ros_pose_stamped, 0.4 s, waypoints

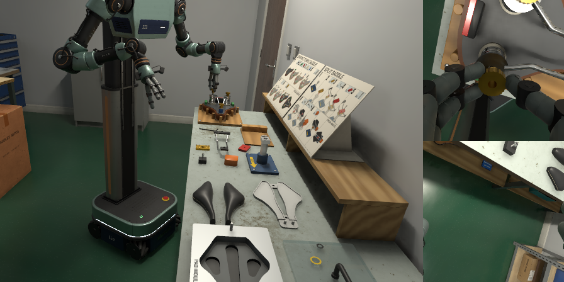R 379 -300 208, 55 -11 -83, 68 -51 52, 126, tips 0 -75 146, 12 74 147, -12 74 147. L 311 330 149, 0 0 -100, 74 -67 0, 19, tips 0 19 145, 12 -16 146, -12 -17 146. Base. Camera 1164 -1299 557, -42 83 -38, 87 49 9
right_pose: {position: {x: 0.3794, y: -0.3003, z: 0.2077}, orientation: {x: 0.839, y: 0.457, z: 0.228, w: 0.187}}
right_gripper: {position: 0.1261}
right_thumb: {thumb_x: 0.0000, thumb_y: -0.0749, thumb_z: 0.1456}
right_index: {index_x: 0.0115, index_y: 0.0737, index_z: 0.1467}
right_middle: {middle_x: -0.0115, middle_y: 0.0737, middle_z: 0.1467}
left_pose: {position: {x: 0.3106, y: 0.3299, z: 0.1495}, orientation: {x: 0.915, y: 0.403, z: 0.001, w: 0.001}}
left_gripper: {position: 0.0192}
left_thumb: {thumb_x: 0.0000, thumb_y: 0.0195, thumb_z: 0.1448}
left_index: {index_x: 0.0115, index_y: -0.0164, index_z: 0.1464}
left_middle: {middle_x: -0.0115, middle_y: -0.0174, middle_z: 0.1462}
base: {forward: 0.0000, left: 0.0000, turn_left: 0.000}

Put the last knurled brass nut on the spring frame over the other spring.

right_pose: {position: {x: 0.3792, y: -0.3006, z: 0.2077}, orientation: {x: 0.839, y: 0.457, z: 0.228, w: 0.187}}
right_index: {index_x: 0.0115, index_y: 0.0736, index_z: 0.1468}
right_middle: {middle_x: -0.0115, middle_y: 0.0736, middle_z: 0.1468}
left_pose: {position: {x: 0.3104, y: 0.3303, z: 0.1389}, orientation: {x: 0.915, y: 0.403, z: 0.002, w: -0.003}}
left_gripper: {position: 0.0045}
left_thumb: {thumb_x: 0.0000, thumb_y: 0.0076, thumb_z: 0.1408}
left_index: {index_x: 0.0115, index_y: -0.0070, index_z: 0.1428}
left_middle: {middle_x: -0.0115, middle_y: -0.0088, middle_z: 0.1432}
